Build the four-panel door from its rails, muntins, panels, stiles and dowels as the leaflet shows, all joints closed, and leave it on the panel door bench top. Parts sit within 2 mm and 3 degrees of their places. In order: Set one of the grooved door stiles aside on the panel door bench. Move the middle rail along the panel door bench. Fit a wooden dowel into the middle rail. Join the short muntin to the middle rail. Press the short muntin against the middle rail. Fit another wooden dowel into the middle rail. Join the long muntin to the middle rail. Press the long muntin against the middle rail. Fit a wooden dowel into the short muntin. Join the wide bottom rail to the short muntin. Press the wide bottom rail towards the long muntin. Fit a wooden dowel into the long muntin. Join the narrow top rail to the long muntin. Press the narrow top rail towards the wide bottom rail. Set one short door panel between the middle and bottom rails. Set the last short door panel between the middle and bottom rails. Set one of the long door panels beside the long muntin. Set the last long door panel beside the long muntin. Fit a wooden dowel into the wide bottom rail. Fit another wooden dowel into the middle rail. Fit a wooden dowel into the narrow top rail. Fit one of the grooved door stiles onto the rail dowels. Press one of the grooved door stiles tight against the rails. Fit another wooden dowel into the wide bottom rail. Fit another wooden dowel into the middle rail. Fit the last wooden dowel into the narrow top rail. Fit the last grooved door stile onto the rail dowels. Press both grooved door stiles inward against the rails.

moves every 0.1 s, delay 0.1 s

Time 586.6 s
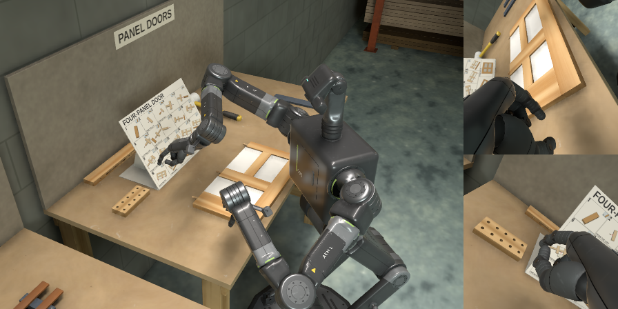C534 R454732568487599504412486545000t533578595i529610621m505540564r490538559l478538554e488679633 L505751524476597509473502404014t515474624i515432625m506457574r490460566l478461560e546741444

R451519521500506502500e496516503
R452519521500506502500e496515502
R451519521500507501500
R452519520499506501500
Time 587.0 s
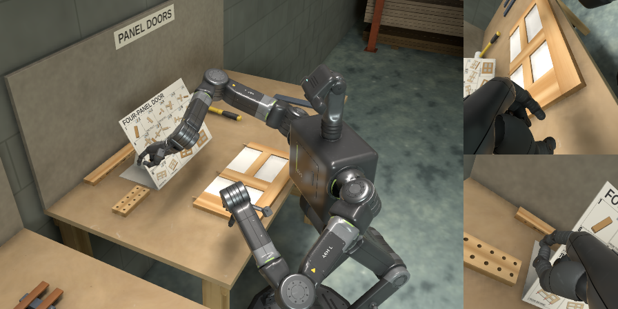C534 R433741577486599505418485555000t533578595i529610621m505540564r490538559l478538554e487685634 L505751524476597509473502404014t515474624i515432625m506457574r490460566l478461560e546741443

R451520520500506502500
R452519520500506502500
R452519520500506502500
R452519520500506502500
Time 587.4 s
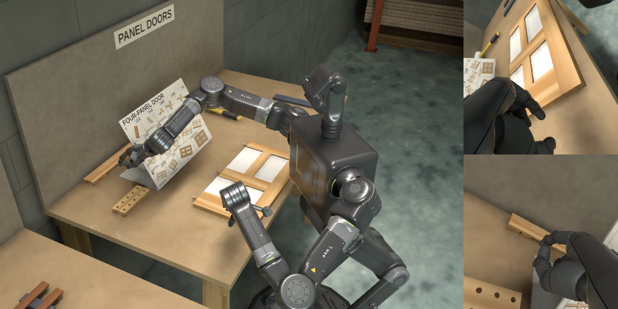C534 R410750586485599507424485563000t533578595i529610621m505540564r490538559l478538554e483693629 L505751524476597509473502404014t515474624i515432625m506457574r490460566l478461560e546741443

R452520520500505501500
R455519519499505501500
R462515516499504502500
R472511511500503502500
